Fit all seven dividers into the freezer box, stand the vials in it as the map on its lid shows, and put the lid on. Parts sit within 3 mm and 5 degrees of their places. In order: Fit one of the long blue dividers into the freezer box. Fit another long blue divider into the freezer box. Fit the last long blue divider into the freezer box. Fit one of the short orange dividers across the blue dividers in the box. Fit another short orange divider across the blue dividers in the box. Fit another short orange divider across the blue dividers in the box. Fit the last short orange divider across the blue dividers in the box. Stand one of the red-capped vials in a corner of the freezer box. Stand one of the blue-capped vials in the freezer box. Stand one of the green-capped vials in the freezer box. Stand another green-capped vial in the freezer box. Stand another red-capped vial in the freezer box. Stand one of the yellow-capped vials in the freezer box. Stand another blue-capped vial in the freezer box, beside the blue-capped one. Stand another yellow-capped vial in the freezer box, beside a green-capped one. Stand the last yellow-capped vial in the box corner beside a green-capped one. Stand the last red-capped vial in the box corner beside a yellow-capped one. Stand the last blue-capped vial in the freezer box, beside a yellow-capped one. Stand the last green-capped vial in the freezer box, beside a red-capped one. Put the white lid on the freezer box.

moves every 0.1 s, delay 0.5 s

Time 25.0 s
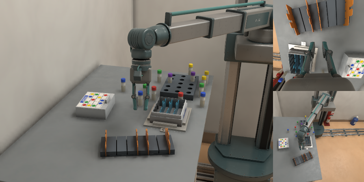C525 R499630504499598478400501509022e521576535

R484507488
R494504495498499500500
hold
hold
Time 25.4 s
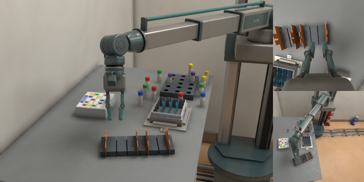C525 R479631488501594466400500498022e499578525

hold
hold
R500507500
R500513500
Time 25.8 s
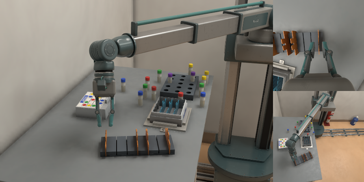C525 R473633483502593463400500495022e491581521

R500517500
R500516500
R500513500
R500512500
R500513500
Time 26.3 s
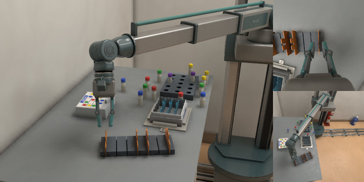C525 R473634483502593462400500495022e491581521

R500512500
R500509500
hold
hold
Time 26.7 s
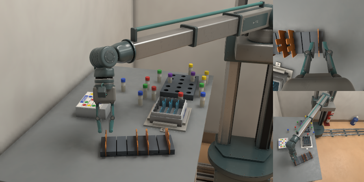C525 R473639483502593462400500495022e491586521

R500500500500500500478
hold
hold
hold
